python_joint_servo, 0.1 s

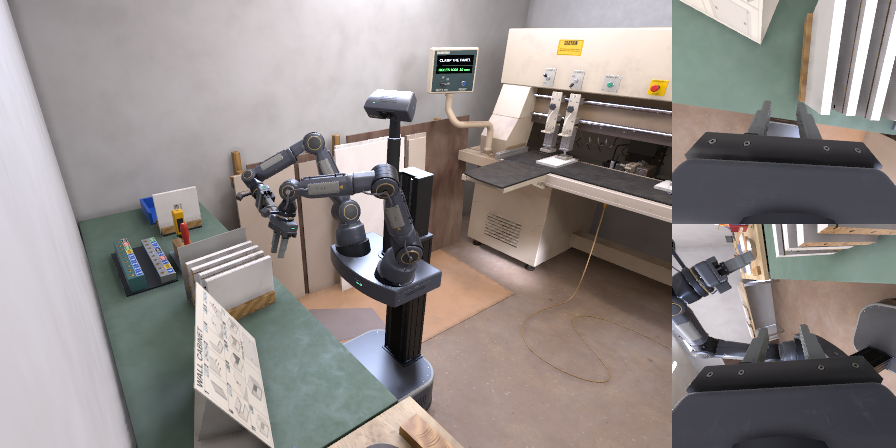R joints 10 15 -14 94 44 93 -30, 417 -208 268, 0 91 -43, 0 -43 -91, 45. L joints -27 30 6 77 -32 71 44, 530 49 249, 30 3 -95, 7 -100 0, 36. Torso joints 504. Base. Camera 1053 1187 946, -50 -75 -43, -83 56 -1
right.servo_j([0.174, 0.258, -0.241, 1.635, 0.762, 1.628, -0.525])
right.gripper.move(0.045)
left.servo_j([-0.473, 0.529, 0.107, 1.352, -0.566, 1.238, 0.763])
left.gripper.move(0.036)
torso.move(0.504)
base.move(0.000, 0.000, 0.000)

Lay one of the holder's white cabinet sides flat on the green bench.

right.servo_j([0.245, 0.311, -0.248, 1.602, 0.846, 1.726, -0.586])
left.servo_j([-0.543, 0.673, 0.083, 1.210, -0.632, 1.206, 0.841])
